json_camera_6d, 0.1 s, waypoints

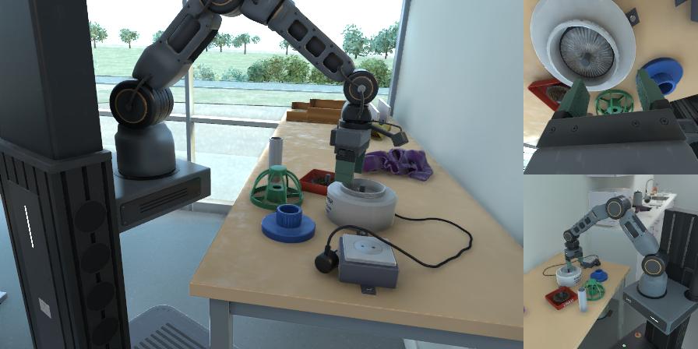R 198 -6 826, -4 94 33, -47 27 -84, 74. Base. Camera 382, 4 -94 -33
{"arm": {"position": [0.198, -0.006, 0.826], "rotation": [0.881, 0.186, -0.436, -0.472, 0.274, -0.838], "gripper": 0.074}, "base": [0.000, 0.000, 0.000]}

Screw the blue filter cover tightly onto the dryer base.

{"arm": {"position": [0.107, 0.023, 0.794], "rotation": [0.846, 0.205, -0.493, -0.533, 0.260, -0.805], "gripper": 0.074}, "base": [0.001, 0.000, -0.001]}
